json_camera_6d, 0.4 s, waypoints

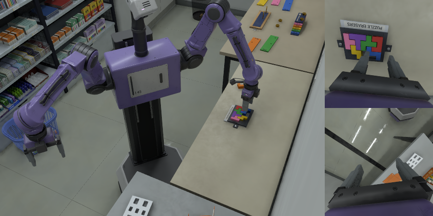R -415 179 1213, 6 73 69, 94 -28 21, 94. L 434 -16 1703, 6 72 69, 53 -61 59, 53. Base. Camera 1233, -6 -73 -69
{"right": {"position": [-0.415, 0.179, 1.213], "rotation": [-0.345, -0.631, 0.695, 0.937, -0.276, 0.214], "gripper": 0.094}, "left": {"position": [0.434, -0.016, 1.703], "rotation": [-0.844, -0.330, 0.423, 0.533, -0.610, 0.586], "gripper": 0.053}, "base": [0.000, 0.000, 0.000]}

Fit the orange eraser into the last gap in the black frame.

{"right": {"position": [-0.414, 0.178, 1.213], "rotation": [-0.345, -0.629, 0.696, 0.937, -0.276, 0.215], "gripper": 0.094}, "left": {"position": [0.440, -0.093, 1.766], "rotation": [-0.521, -0.565, 0.640, 0.851, -0.398, 0.342], "gripper": 0.059}, "base": [0.000, 0.000, 0.000]}
